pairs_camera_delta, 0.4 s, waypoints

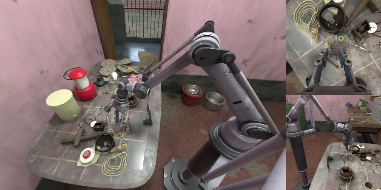R -135 154 670, -18 86 47, -74 -43 51, 32. Camera 1388, 0 -70 -71

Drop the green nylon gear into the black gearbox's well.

position x=-53 y=+16 z=-3 rotation rx=-5.1 ry=-13.5 rz=-2.6 grip=-3
